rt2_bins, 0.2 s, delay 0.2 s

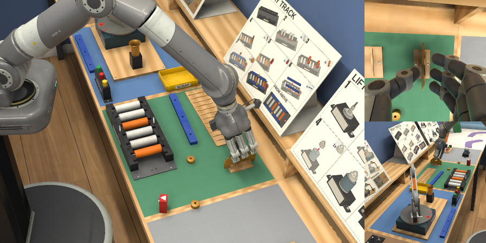R 747 -138 82, 28 -3 -96, 27 -96 10, 17, tips 0 -22 175, 30 19 178, 0 19 178, -30 20 178. Base. Camera 489 -1245 1238, 5 73 -68, 100 -6 1

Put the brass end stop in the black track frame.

0 128 129 127 128 128 128 253 128 137 125 128 123 126 128 122 126 128 123 126 128 128 128
